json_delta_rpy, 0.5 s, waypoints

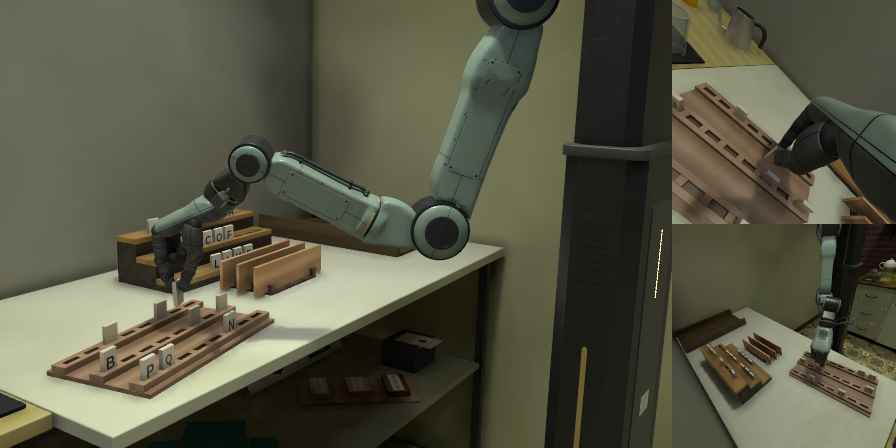R 539 341 104, 5 2 -100, 93 36 5, 0, tips 19 46 149, 22 68 151, 8 53 79, -14 50 70. Base. Camera -456 1198 477, 59 -78 -20, -80 -60 1

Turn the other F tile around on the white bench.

{"arm": {"position": {"x": 41.2, "y": -36.6, "z": -0.7}, "rotation": {"roll": -0.1, "pitch": 0.1, "yaw": 21.7}, "thumb": {"thumb_x": 1.3, "thumb_y": 9.4, "thumb_z": -2.7}, "index": {"index_x": 1.1, "index_y": -8.6, "index_z": -2.9}, "middle": {"middle_x": 0.0, "middle_y": 0.4, "middle_z": -1.0}, "ring": {"ring_x": 0.0, "ring_y": 0.0, "ring_z": -0.3}}}
